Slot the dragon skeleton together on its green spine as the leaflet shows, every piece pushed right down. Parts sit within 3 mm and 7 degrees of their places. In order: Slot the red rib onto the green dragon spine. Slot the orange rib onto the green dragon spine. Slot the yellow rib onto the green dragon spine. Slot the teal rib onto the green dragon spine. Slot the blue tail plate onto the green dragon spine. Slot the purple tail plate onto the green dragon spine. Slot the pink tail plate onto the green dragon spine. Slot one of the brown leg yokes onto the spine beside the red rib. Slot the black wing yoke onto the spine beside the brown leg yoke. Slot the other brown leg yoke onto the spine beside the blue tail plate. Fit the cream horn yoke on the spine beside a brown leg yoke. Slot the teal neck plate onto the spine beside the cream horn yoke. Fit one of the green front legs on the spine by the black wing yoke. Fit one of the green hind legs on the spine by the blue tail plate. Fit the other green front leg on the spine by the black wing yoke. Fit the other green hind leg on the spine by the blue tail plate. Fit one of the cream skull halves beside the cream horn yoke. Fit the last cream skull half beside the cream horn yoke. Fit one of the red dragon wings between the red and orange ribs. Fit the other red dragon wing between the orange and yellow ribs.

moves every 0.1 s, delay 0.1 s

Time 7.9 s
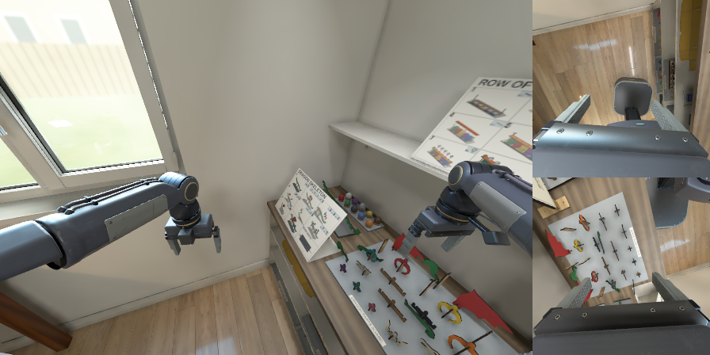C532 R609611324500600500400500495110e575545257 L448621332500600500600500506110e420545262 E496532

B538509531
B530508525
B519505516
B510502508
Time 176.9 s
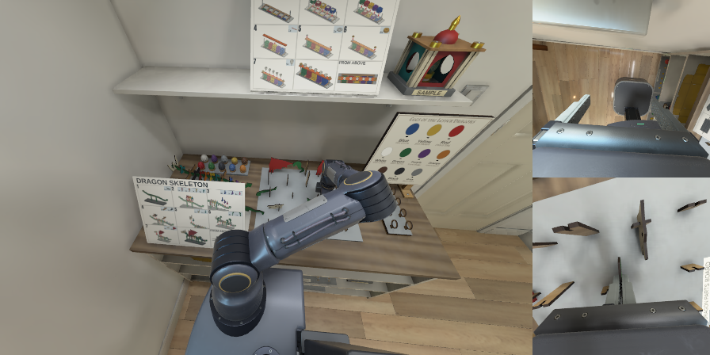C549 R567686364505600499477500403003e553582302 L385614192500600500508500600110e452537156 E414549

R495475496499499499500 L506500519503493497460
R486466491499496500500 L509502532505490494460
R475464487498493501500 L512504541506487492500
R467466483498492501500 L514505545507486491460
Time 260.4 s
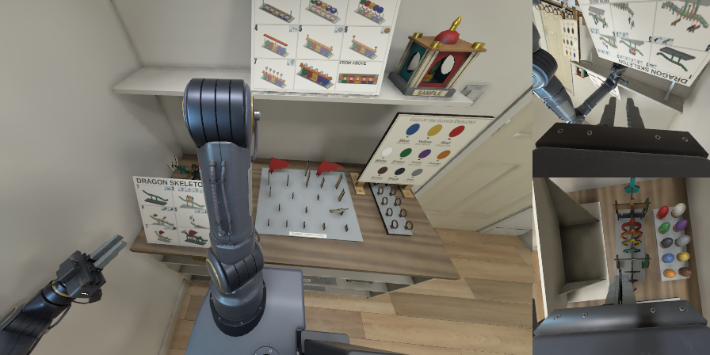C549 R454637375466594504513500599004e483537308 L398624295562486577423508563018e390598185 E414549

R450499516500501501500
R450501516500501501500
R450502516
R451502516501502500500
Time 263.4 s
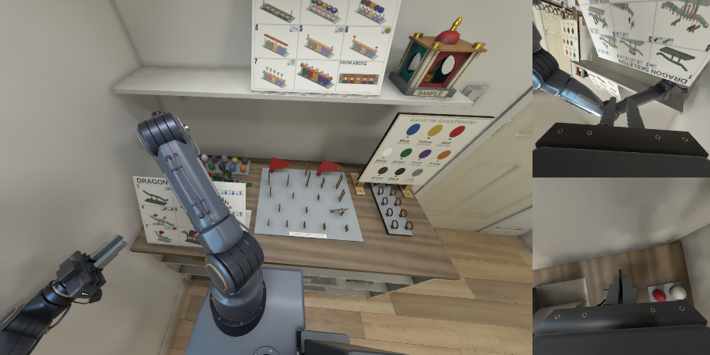C549 R383650400466594506519500598004e440566333 L399624295562486577423508563018e390598184 E414549

R502502500498502500500
R501505500
R501506499
R501506499
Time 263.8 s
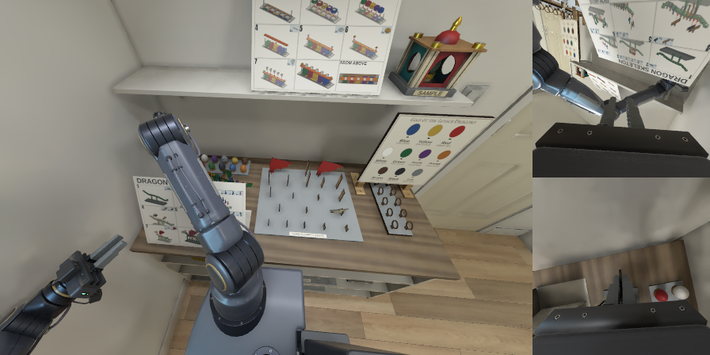C549 R383652400466594505520502598004e440567334 L399624295562486577423508563018e390598184 E414549

R501506499
R501505499499500501500
R501503499498500501500
R501502498498500501500
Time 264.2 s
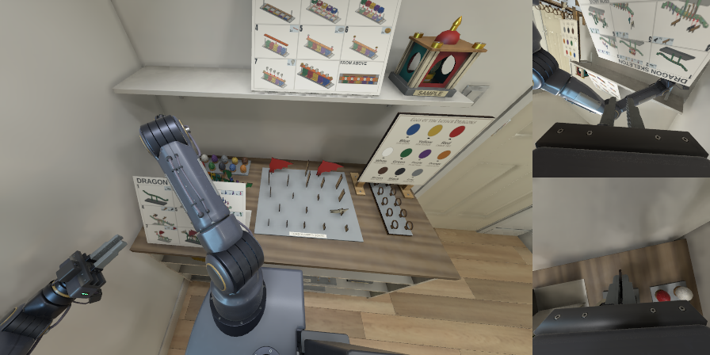C549 R383655400466594504521503598004e439568335 L399624295562486577423508563018e390598184 E414549

R501503498
R501503499500499500500
R501503499501499500500
R501501499502499500500
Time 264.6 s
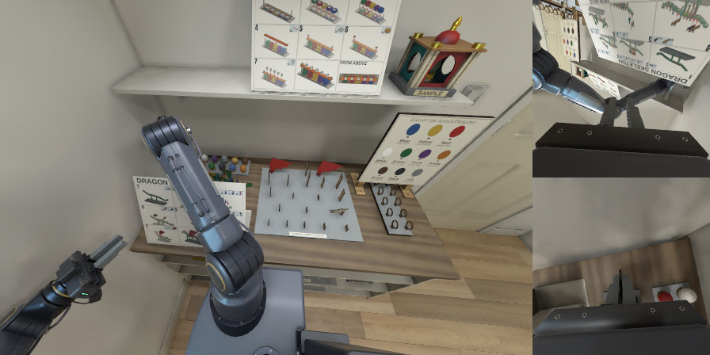C549 R383657400465594503520504598004e439570336 L399624295562486577423508563018e390598184 E414549

R501500499502500499500
R501499499502500499500
hold
hold
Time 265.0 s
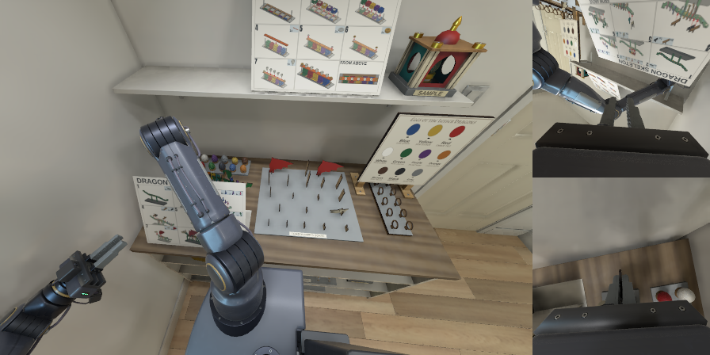C549 R383657400466594505519502598004e439569335 L399624295562486577423508563018e390598184 E414549

R501499499
R501499499500500500510
R501499499500500500509
R501498499
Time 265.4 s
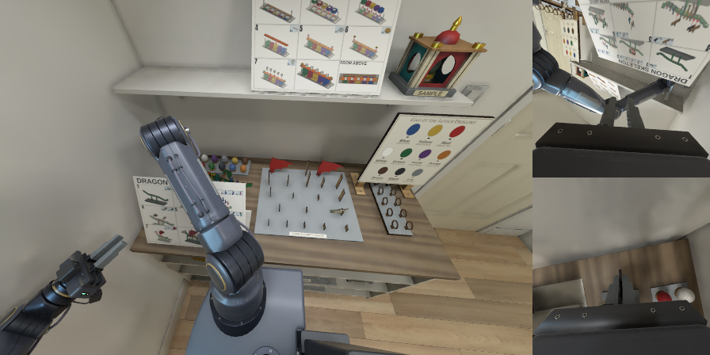C549 R383657400466594505519502598004e439569335 L399624295562486577423508563018e390598184 E414549

hold
hold
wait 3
R501486499
R501473498501499500500
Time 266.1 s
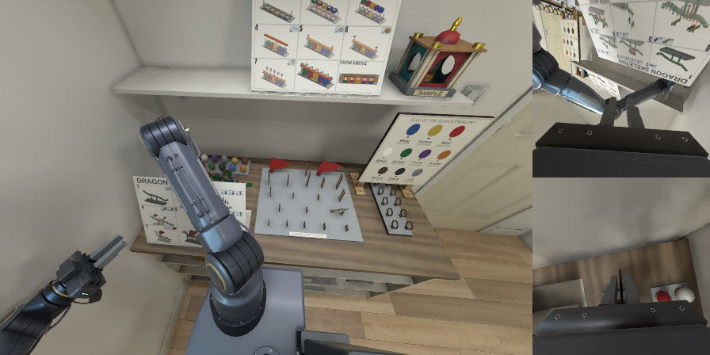C549 R383657400466594505519502598013e439569335 L399624295562486577423508563018e390598184 E414549

R503467496504496500500
R508468494507492499500
R514473492509488498500
R522479489510486497503
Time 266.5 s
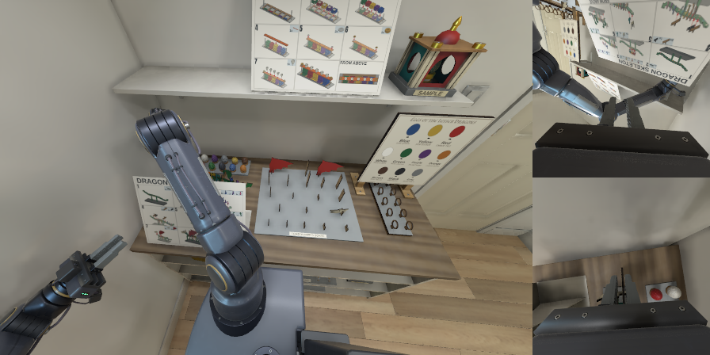C549 R383647399466594507515498599013e442562331 L399624295562486577423508563018e390598184 E414549

R528485487511486495500
R532488485511486494500
R535492484510486494500
R539495485510486494500
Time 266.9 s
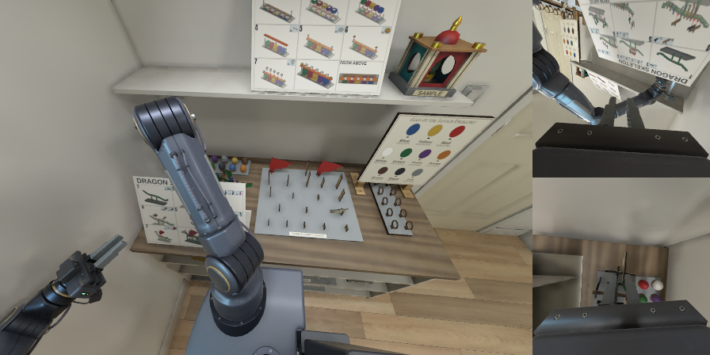C549 R395638394470594516491480598016e451551323 L399624295562486577423508563018e390598184 E414549

R541497484510486493500
R542498484509486493500
R542500485508486493500
R542501486506485493500
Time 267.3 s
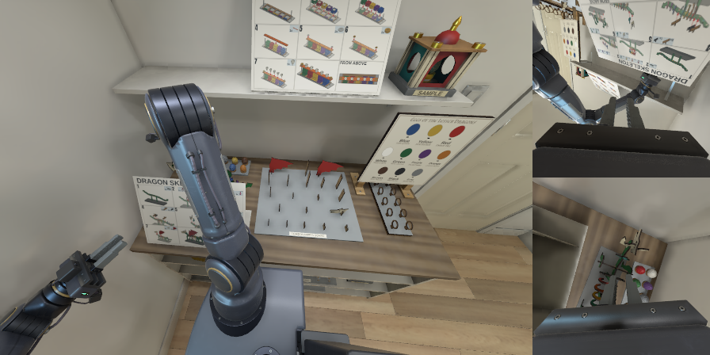C549 R412637387475594525468468589016e465542316 L399624295562486577423508563018e390598185 E414549

R542502486505485493500
R544502487505484493500
R544503487504483493500
R542504489503484493500
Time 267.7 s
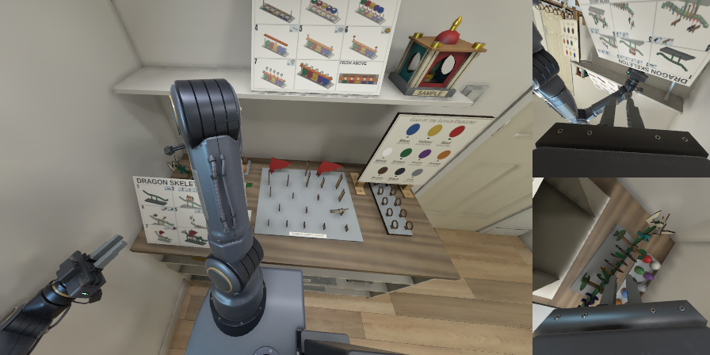C549 R431638381478594528445465576016e478538310 L398624295562486577423508563018e390598185 E414549

R542504489502484493500
R543504489502483493500
R542505489502483494500
R542506490501483495500
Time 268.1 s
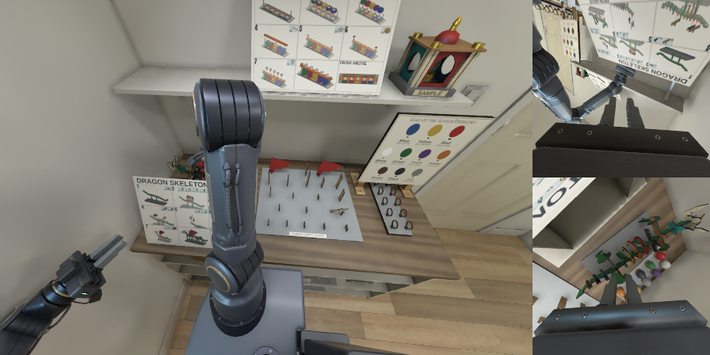C549 R446640377481594526427468560016e487536305 L398624295562486577423508563018e390598185 E414549

R543506491501482495500
R542505491501482494500
R541506491500482494500
R541506491500482495500
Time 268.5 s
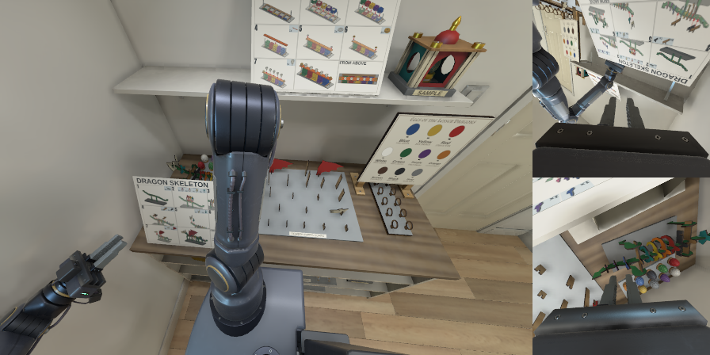C549 R467643373482596523410474535016e492536301 L398624295562486577423508563018e390598185 E414549

R541506491500482496500
R537506492500483496500e497500503
R523503495500489497500
hold
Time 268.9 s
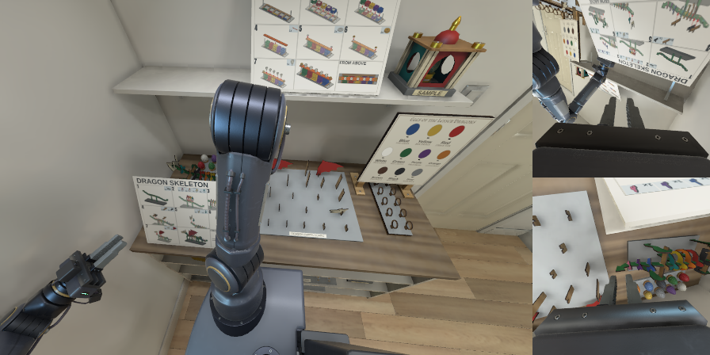C549 R484646369482597518402480510016e493536301 L398624295562486577423508563018e390598185 E414549

hold
hold
hold
hold
R501500500
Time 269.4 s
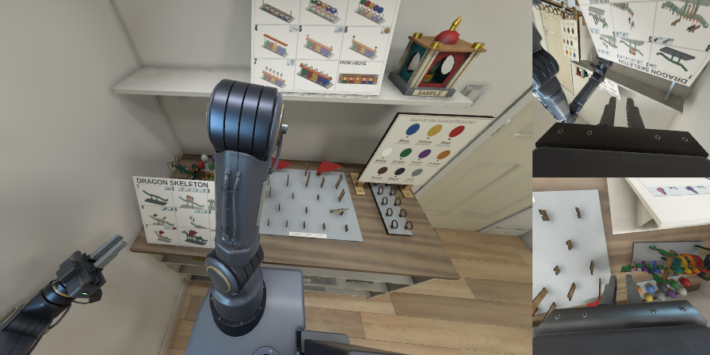C549 R486646369483597517402482507016e492536301 L398624295562486577423508563018e390598185 E414549

hold
R501500499
hold
hold
hold
